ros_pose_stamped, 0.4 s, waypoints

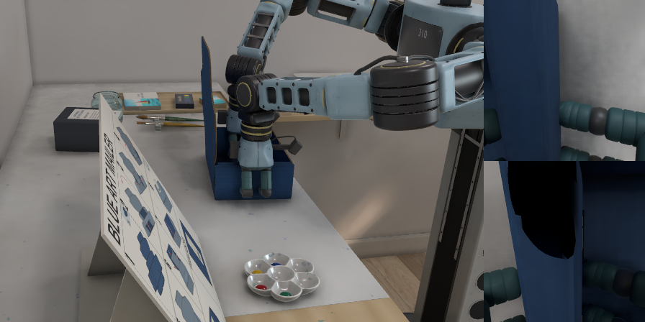R 474 -101 -5, 1 -13 -99, 0 99 -13, 7, tips 19 -6 109, 19 18 107, -19 19 107, -19 -4 108. L 471 146 5, 0 0 -100, -1 100 0, 3, tips 19 2 104, 19 -17 108, -19 -17 108, -19 2 104. Base. Camera 623 1107 486, -12 -92 -38, -99 11 5
right_pose: {position: {x: 0.4745, y: -0.1009, z: -0.0048}, orientation: {x: -0.001, y: 0.998, z: -0.063, w: 0.004}}
right_gripper: {position: 0.0075}
right_thumb: {thumb_x: 0.0186, thumb_y: -0.0055, thumb_z: 0.1088}
right_index: {index_x: 0.0186, index_y: 0.0182, index_z: 0.1065}
right_middle: {middle_x: -0.0186, middle_y: 0.0190, middle_z: 0.1067}
right_ring: {ring_x: -0.0186, ring_y: -0.0038, ring_z: 0.1081}
left_pose: {position: {x: 0.4708, y: 0.1461, z: 0.0047}, orientation: {x: 0.005, y: -1.000, z: -0.002, w: 0.001}}
left_gripper: {position: 0.0027}
left_thumb: {thumb_x: 0.0188, thumb_y: 0.0015, thumb_z: 0.1037}
left_index: {index_x: 0.0186, index_y: -0.0174, index_z: 0.1080}
left_middle: {middle_x: -0.0186, middle_y: -0.0168, middle_z: 0.1084}
left_ring: {ring_x: -0.0186, ring_y: 0.0021, ring_z: 0.1036}
base: {forward: 0.0000, left: 0.0000, turn_left: 0.000}

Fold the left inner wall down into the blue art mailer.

right_pose: {position: {x: 0.4738, y: -0.1024, z: -0.0191}, orientation: {x: -0.001, y: 0.997, z: -0.082, w: 0.001}}
right_gripper: {position: 0.0068}
right_thumb: {thumb_x: 0.0186, thumb_y: -0.0054, thumb_z: 0.1088}
right_index: {index_x: 0.0186, index_y: 0.0180, index_z: 0.1077}
right_middle: {middle_x: -0.0186, middle_y: 0.0186, middle_z: 0.1076}
right_ring: {ring_x: -0.0186, ring_y: -0.0029, ring_z: 0.1076}
left_pose: {position: {x: 0.4710, y: 0.1492, z: -0.0038}, orientation: {x: 0.003, y: -0.998, z: -0.068, w: 0.003}}
left_gripper: {position: 0.0000}
left_thumb: {thumb_x: 0.0188, thumb_y: 0.0023, thumb_z: 0.1060}
left_index: {index_x: 0.0186, index_y: -0.0140, index_z: 0.1051}
left_middle: {middle_x: -0.0186, middle_y: -0.0144, middle_z: 0.1061}
left_ring: {ring_x: -0.0186, ring_y: 0.0014, ring_z: 0.1055}
